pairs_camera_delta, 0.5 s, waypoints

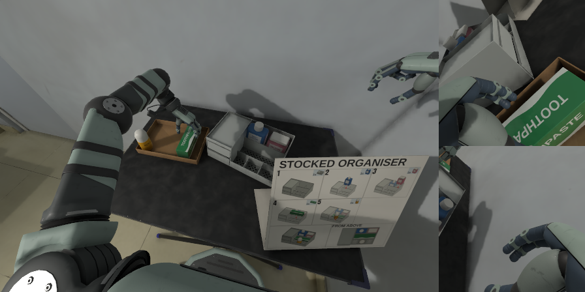R 395 -128 397, -2 40 92, -61 -73 31, 40, tips 12 13 105, 20 66 106, 6 65 105, -8 34 55. L -133 -54 699, -4 71 70, -98 -17 13, 68, tips 13 1 105, 20 -79 106, 6 -79 105, -8 -34 55. Base. Head 13 51. Camera 1322, 0 -62 -78

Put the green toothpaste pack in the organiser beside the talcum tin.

R: position x=+0 y=+0 z=+0 grip=+1 thumb thumb_x=+0 thumb_y=+0 thumb_z=+0 index index_x=+0 index_y=+1 index_z=+0 middle middle_x=+0 middle_y=+0 middle_z=+0 ring ring_x=+0 ring_y=+0 ring_z=+0 | L: position x=+2 y=+15 z=+15 rotation rx=+0.0 ry=+0.0 rz=-0.1 grip=-16 thumb thumb_x=+0 thumb_y=-6 thumb_z=-1 index index_x=+0 index_y=+9 index_z=-1 middle middle_x=+0 middle_y=+10 middle_z=+0 ring ring_x=+0 ring_y=+0 ring_z=+0 | base forward=+0 left=+0 turn_left=+0.0
